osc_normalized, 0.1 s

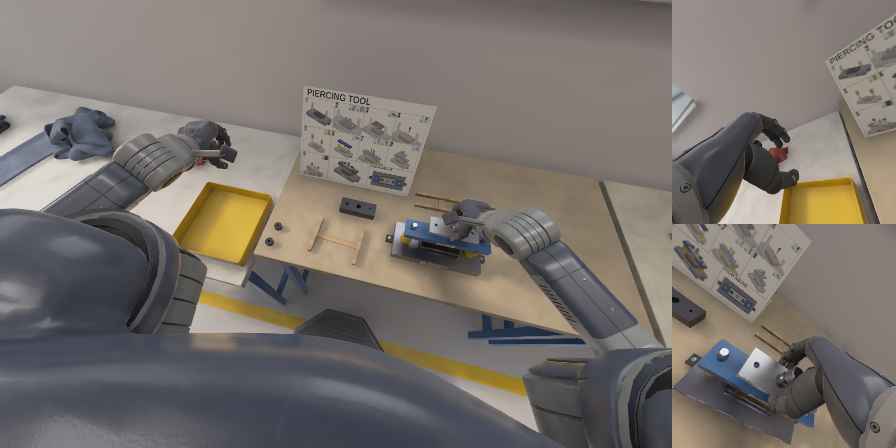R 439 -227 154, 1 1 -100, 100 0 1, 44, tips 15 15 125, 23 75 125, 6 75 126, -10 43 56, -22 41 51. L 438 397 274, 33 11 -94, -89 -30 -34, 43, tips 15 -18 124, 24 -75 126, 6 -75 126, -10 -40 66, -21 -39 59. Base. Head 14 62. Camera 95 16 693, 45 12 -88, 24 -97 0

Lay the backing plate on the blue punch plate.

[0.000, -0.001, -0.011, -0.002, 0.008, 0.000, 0.38, 0.000, 0.000, 0.000, 0.000, 0.000, 0.000, 0.000, 0.000, 0.000, 0.000, 0.000, 0.000, 0.000, 0.000, 0.000, 0.000, 0.000, 0.000, 0.000, 0.000, 0.000, 0.11, 0.000, 0.000, 0.000, 0.000, 0.000, 0.000, 0.000, 0.000, 0.000, 0.000, 0.000, 0.000, 0.000, 0.000, 0.000, 0.000, 0.000, 0.000, 0.000, 0.000]
